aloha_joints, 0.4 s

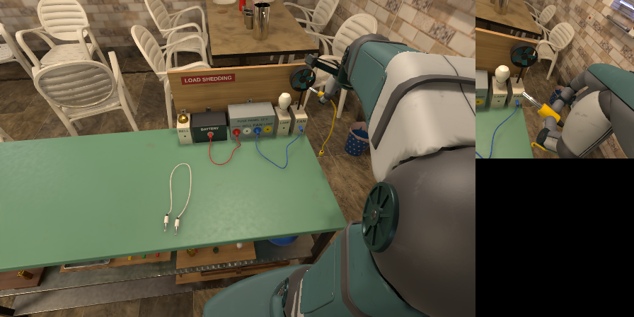R joints 31 -11 117 29 23, 478 -216 399, 27 11 -96, 66 -75 10, 2, tips 20 34 107, 19 57 108, 6 45 62. Torso joints 600. Base. Head -15 49. Camera 16 153 769, 64 -17 -75, -26 -97 0
[0.534, -0.196, 2.041, 0.510, 0.397, 0.02, 0.020, 0.034, 0.107, 0.019, 0.057, 0.108, 0.006, 0.045, 0.062, 0.600, 0.000, 0.000, 0.000, -0.263, 0.848]

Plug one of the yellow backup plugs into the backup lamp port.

[0.468, -0.160, 2.197, 0.324, 0.330, 0.00, 0.020, 0.046, 0.101, 0.021, 0.044, 0.100, 0.006, 0.045, 0.062, 0.600, 0.000, 0.000, 0.000, -0.263, 0.848]
